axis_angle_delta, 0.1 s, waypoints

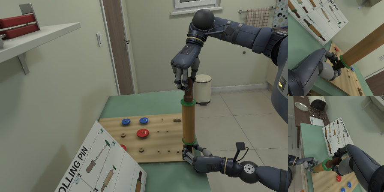R 436 14 338, 0 0 -100, 61 79 0, 18, tips 14 31 124, 24 63 125, 6 64 125, -10 41 57, -22 41 51. L 436 18 61, 56 -83 -6, -83 -56 -2, 18, tips 16 -29 124, 24 -62 125, 6 -62 125, -10 -43 56, -22 -42 50. Base. Camera 447 639 629, 21 -87 -45, -98 -17 -11

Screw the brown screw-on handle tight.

right position: 0.1 0.1 0.1; rotation: 0.00 0.00 -1.00 26.6; gripper: 0.4; thumb: 0.2 1.2 -0.3; index: -0.1 -0.7 -0.2; middle: -0.1 -0.6 -0.2; ring: 0.0 0.1 -0.1; little: 0.1 -0.1 0.0
left position: 0.0 0.0 -0.2; rotation: 0.55 0.74 0.38 0.6; gripper: 0.4; thumb: -0.3 -1.7 -0.5; index: -0.2 0.8 -0.2; middle: 0.0 0.9 -0.4; ring: 0.0 0.0 0.0; little: 0.0 0.0 0.0
base: 0.0 0.0 0.0
